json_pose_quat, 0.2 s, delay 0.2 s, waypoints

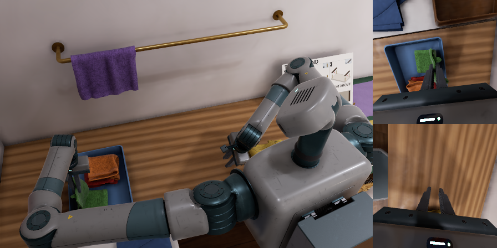R 444 -47 903, 33 8 -94, 93 -19 31, 26. L 534 571 964, 0 7 -100, 18 98 7, 8. Base. Camera -296 489 2099, 62 -29 -73, -42 -91 0
{"right": {"position": [0.444, -0.047, 0.903], "rotation": [0.077, 0.756, 0.632, 0.155], "gripper": 0.026}, "left": {"position": [0.534, 0.571, 0.964], "rotation": [0.001, -0.090, -0.995, -0.036], "gripper": 0.008}, "base": [0.000, 0.000, 0.000]}

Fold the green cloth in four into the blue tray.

{"left": {"position": [0.538, 0.592, 0.947], "rotation": [-0.001, -0.089, -0.995, -0.047], "gripper": 0.007}}
